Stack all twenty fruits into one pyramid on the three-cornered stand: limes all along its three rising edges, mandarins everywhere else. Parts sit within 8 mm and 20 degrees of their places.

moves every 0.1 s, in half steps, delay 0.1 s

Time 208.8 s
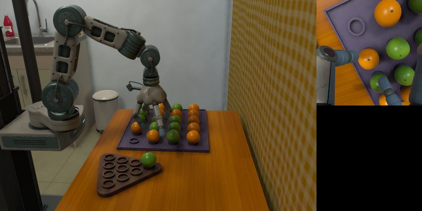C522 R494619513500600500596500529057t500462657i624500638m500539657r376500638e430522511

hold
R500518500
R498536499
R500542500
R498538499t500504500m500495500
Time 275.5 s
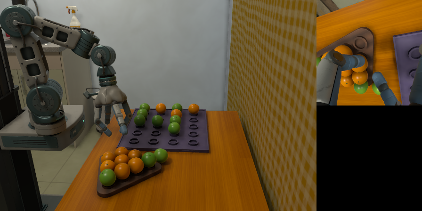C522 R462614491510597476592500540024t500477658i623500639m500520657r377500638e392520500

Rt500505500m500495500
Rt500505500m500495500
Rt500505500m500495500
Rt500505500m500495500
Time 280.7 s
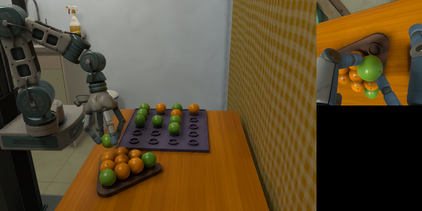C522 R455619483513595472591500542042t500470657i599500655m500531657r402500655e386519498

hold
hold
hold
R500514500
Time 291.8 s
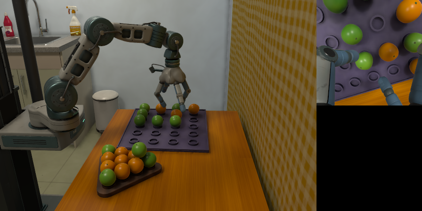C522 R516614555500600500596500529058t500461657i624500638m500539658r376500638e452534528

R519528548
R511526528
R504516511
hold
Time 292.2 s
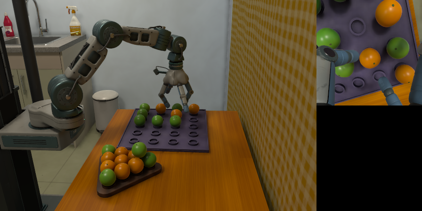C522 R519619562500600500596500529058t500461657i624500638m500539658r376500638e456537532

hold
hold
R500518500
R500536500e507516501
R500544500e507518501
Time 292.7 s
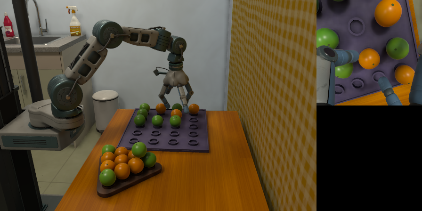C522 R519620562500600500596500529058t500461657i624500638m500539658r376500638e456537532

R501538498t500505500m500495500e506516500
R500526500
R500516500m500495500
Rt500505500m500495500
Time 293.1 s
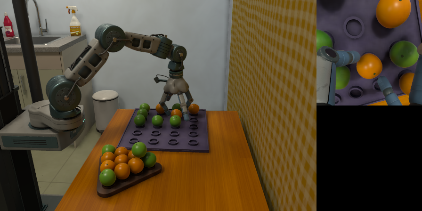C522 R519629562500600500596500529050t500466657i624500638m500535658r376500638e458541533

Rt500502500m500495500
R500500500t500499500m500495500
Rt500502499m500497499
Rt500506498i498500502m500493497r504500503
R500498500t500508498i494500506m500491496r507500506
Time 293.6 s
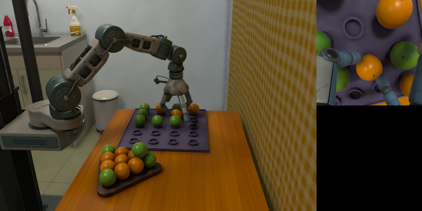C522 R519629562500600500596500529045t500467657i624500638m500531658r377500639e458541533

R500484500i493500506
R500466497i492500506m500491497r507500505
R495446490i493500506r507500505
R488434477500504500500i493500505r507500505
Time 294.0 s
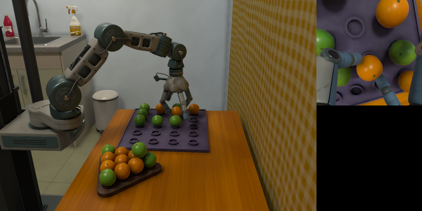C522 R519623562500600500596500529042t500469657i615500646m500531657r385500645e456538532

R478434449500508500500i493500505r507500505
R468442424499512502500i493500504r507500505
R461456411499514502500i494500504r507500504
R458470405500516500500i494500503r507500504
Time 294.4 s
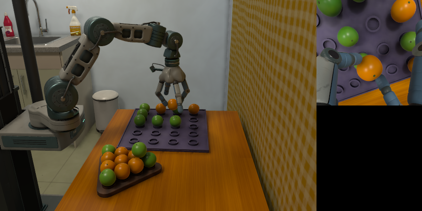C522 R513611548500600500598500521042t500469657i607500651m500530657r393500651e446531523

R456480401500516500500i494500503r508500504
R456484401500516503500
R457486402500516503500i495500503r505500503
R457488400499516502500i495500502
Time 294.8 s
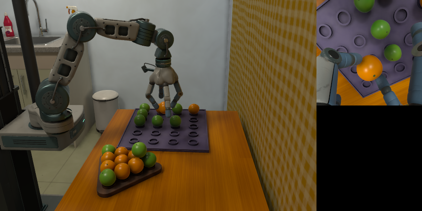C522 R504607527500600500600500509042t500469657i601500654m500530657r401500655e435526511

R454486400500516500500
R456486401500518500500
R456488401499518502500
R457488400499516502500e456500462
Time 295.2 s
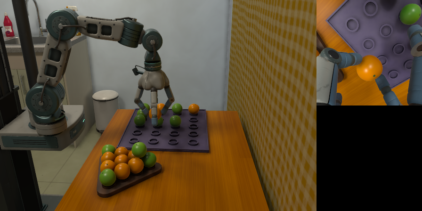C522 R494604505500600500600500497042t500469657i597500656m500530657r402500656e424523503

R456486401499516502500
R454486400500516500500
R457488402500516500500
R457490400499516502500
